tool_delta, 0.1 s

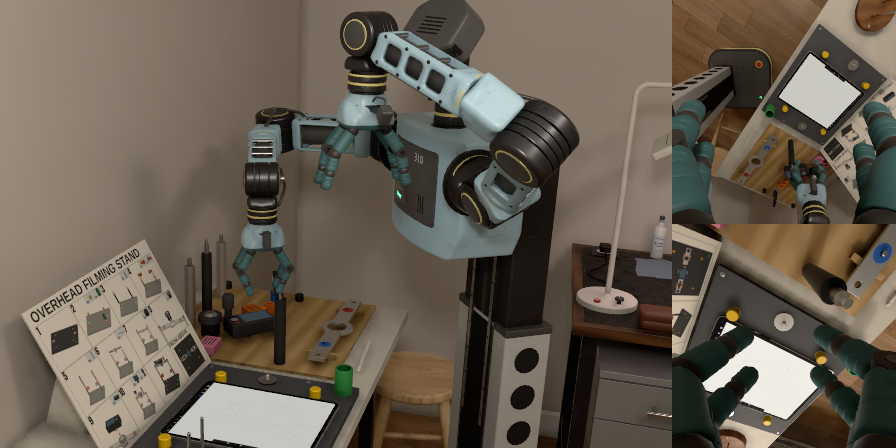R -126 615 1556, 3 100 -5, 96 -1 27, 43, tips 18 -30 131, 19 30 131, -19 29 131, -19 -29 131. L 53 308 1260, 0 100 0, -95 0 -31, 112, tips 19 66 131, 19 -66 131, -19 -66 131, -19 66 131. Base. Camera 820, 1 29 96, 100 -4 0

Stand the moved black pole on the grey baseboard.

R516539486500505475499t500500500i500501500m500499499r500501499 L500500500500500500500 B500500500
